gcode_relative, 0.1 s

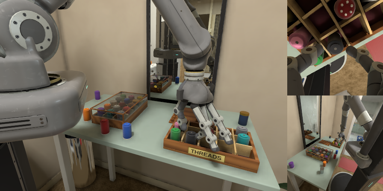R 498 44 83, 1 -5 -100, 28 -96 5, 47, tips 0 -37 176, 30 118 163, 0 33 178, -30 116 164. Base. Camera 222 -392 375, 23 92 -32, 97 -24 -1

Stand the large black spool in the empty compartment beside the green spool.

G91 G1 X-11.6 Y7.3 Z11.7 A0.0 B0.2 C0.8 S45.7
M100 (thumb) 0.0 1.2 0.0
